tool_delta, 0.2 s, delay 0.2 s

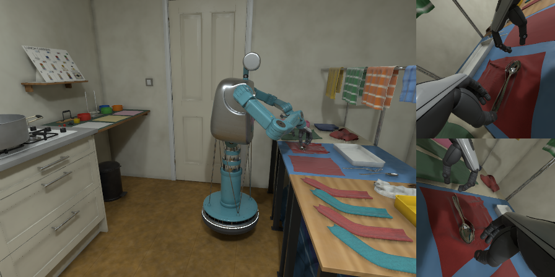R 650 472 1460, 0 100 1, 93 -1 37, 27, tips 15 26 124, 21 67 126, 4 68 125. L 675 473 1655, 0 100 0, -79 0 61, 27, tips 15 -26 125, 21 -68 125, 4 -68 125. Base. Camera 1322, 0 29 96, 100 0 0

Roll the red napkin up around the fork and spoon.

R507488512501500529501t500500500i500500500m500500499 L508514512500500470501t500500500i500499501m500500501 B500500500
